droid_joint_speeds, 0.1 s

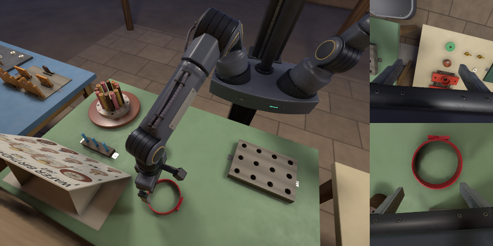R joints -6 66 -39 56 17 61 72, 627 -306 79, 0 0 -100, 100 -2 0, 110. L joints 17 2 -15 104 -18 64 -25, 331 439 265, 0 0 -100, 0 100 0, 110. Torso joints 579. Base. Camera 813 -168 659, -61 -16 -78, -28 96 3

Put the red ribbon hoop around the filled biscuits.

[0.03, 0.11, 0.02, -0.10, 0.01, -0.02, 0.04, 0.00, 0.00, 0.00, 0.00, 0.00, 0.00, 0.00, 0.00, 0.00, 0.001, 0.000, 0.000, 0.00]
